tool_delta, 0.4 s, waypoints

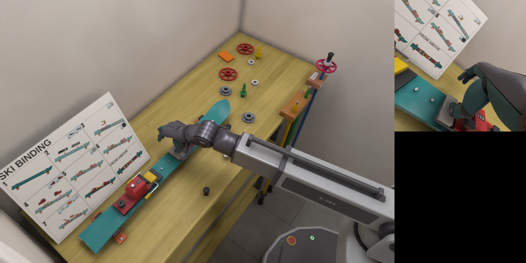R -101 938 671, -19 97 14, -77 -23 60, 59, tips 15 13 120, 24 87 123, 6 87 123, -9 32 78, -18 32 70. Base. Camera 1019, 0 79 61, 100 0 0

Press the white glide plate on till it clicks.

R500502501500500500511t500489503i500500500r500499499l500500501 B500500500
